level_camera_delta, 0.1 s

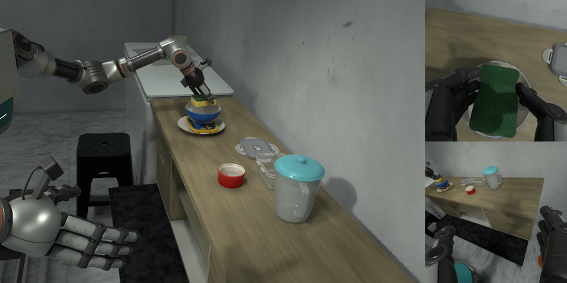R -150 388 513, 60 43 67, 69 15 -71, 126, tips 0 -75 145, 23 74 147, 0 74 147, -23 74 147. L 15 573 1620, 50 80 34, 46 8 -88, 52, tips 0 37 145, 23 -30 146, 0 -32 146, -23 -34 147. Base. Camera 717, 3 43 90, 100 -7 0

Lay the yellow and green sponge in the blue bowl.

R500500500 L500502502501499500485t500497500i500500500m500502500r500502500 B500500500
